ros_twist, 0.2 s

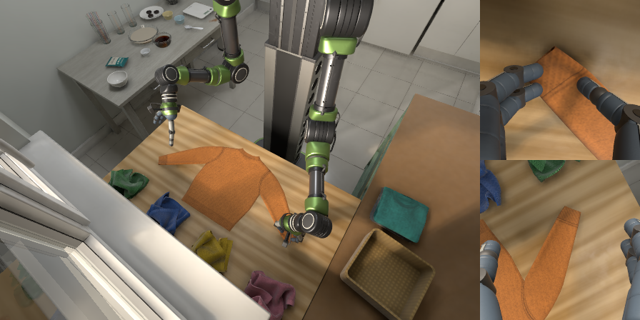R 483 -292 1008, 46 -19 -87, -39 -92 0, 126, tips 0 -75 146, 12 74 147, -12 74 147. L 521 353 818, 0 0 -100, 10 -99 0, 36, tips 0 27 145, 12 -26 146, -12 -26 146. Base. Camera 820 407 1833, -40 -35 -85, -57 82 -7

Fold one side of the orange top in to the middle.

right_twist: {linear: {x: 0.000, y: 0.000, z: 0.000}, angular: {x: 0.00, y: 0.00, z: 0.00}}
right_gripper: {position: 0.126}
right_thumb: {thumb_x: 0.000, thumb_y: 0.000, thumb_z: 0.000}
right_index: {index_x: 0.000, index_y: 0.000, index_z: 0.000}
right_middle: {middle_x: 0.000, middle_y: 0.000, middle_z: 0.000}
left_twist: {linear: {x: -0.002, y: -0.011, z: -0.002}, angular: {x: 0.00, y: 0.00, z: 0.00}}
left_gripper: {position: 0.016}
left_thumb: {thumb_x: 0.000, thumb_y: -0.061, thumb_z: -0.020}
left_index: {index_x: 0.000, index_y: 0.050, index_z: -0.012}
left_middle: {middle_x: 0.000, middle_y: 0.054, middle_z: -0.012}
cmd_vel: {linear: {x: 0.000, y: 0.000}, angular: {z: 0.00}}
